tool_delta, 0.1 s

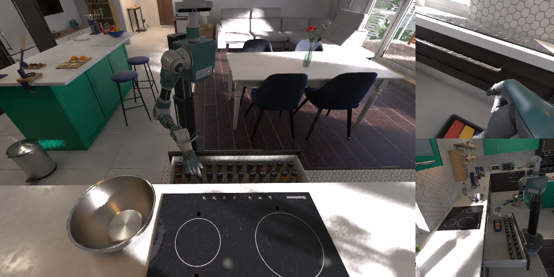R -44 775 642, 42 90 -12, 7 -16 -98, 66, tips 15 -8 124, 15 101 125, 6 44 74, -10 40 67, -21 39 60. Camera 1554, -1 64 77, 100 1 0

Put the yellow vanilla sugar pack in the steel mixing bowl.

R495493549504495509501t500499500i500500500m500500499r499500500l500500500
